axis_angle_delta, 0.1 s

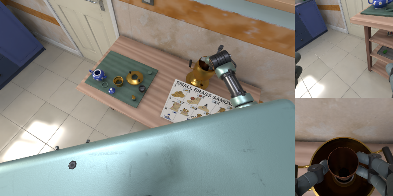R 540 -506 229, 52 -39 -76, -58 -81 2, 37, tips 0 -29 145, 12 26 146, -12 25 146. L 250 373 103, 88 21 -42, 8 -95 -30, 126, tips 0 75 145, 12 -74 147, -12 -74 147. Base. Camera 109 -13 867, 40 -9 -91, -22 -98 0

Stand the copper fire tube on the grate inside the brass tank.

right position: 0.0 0.0 -0.2; rotation: 0.47 0.86 -0.21 0.2; gripper: 3.6; thumb: 0.0 -0.1 0.0; index: 0.0 0.1 0.0; middle: 0.0 0.1 0.0
left position: 0.0 0.0 0.0
base: 0.0 0.0 0.0
